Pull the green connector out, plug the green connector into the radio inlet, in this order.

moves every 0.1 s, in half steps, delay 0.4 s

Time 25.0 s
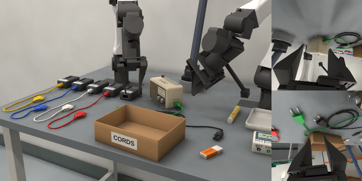C518 R494573472506585448600496505040 L546575482446569549432499427075

L440512508505546507500
L433516506504552509500
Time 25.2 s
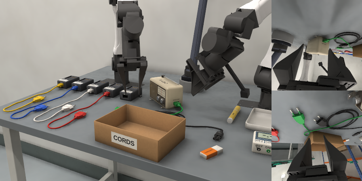C518 R494573472506585448600496505040 L546575483446568550431498428075

L433520503502552510500
L447518508502550510500
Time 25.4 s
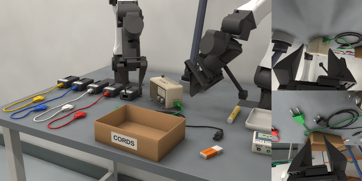C518 R494573472506585448600496505040 L543577483450568554427501432075

L462514515502544510500
L477506516503534508500
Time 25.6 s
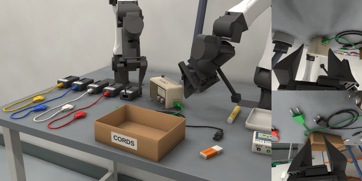C518 R494573472506585448600496505040 L538579483456567559420501440075

L487502516505526507500
L490498514
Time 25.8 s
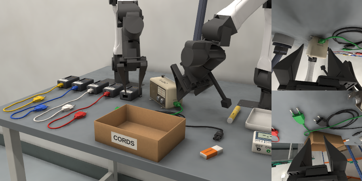C518 R494573472506585448600496505040 L533581482462567564414499449075

hold
L494494512504508502500
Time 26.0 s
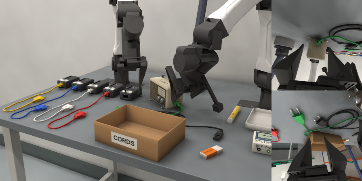C518 R494573472506585448600496505040 L531582482466567567410498457075

hold
L494498512503504500481
